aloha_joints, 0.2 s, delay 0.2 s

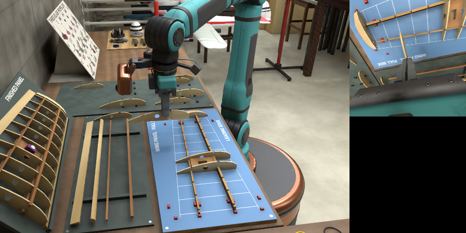R joints -45 -11 111 0 80 47, 406 339 92, 0 -1 -100, 4 100 -1, 2. Camera 536 1162 538, -16 -86 -49, -98 19 0
[-0.781, -0.185, 1.935, -0.009, 1.393, 0.824, 0.02]

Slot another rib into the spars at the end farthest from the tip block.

[-0.959, -0.076, 1.833, 0.001, 1.383, 1.001, 0.00]
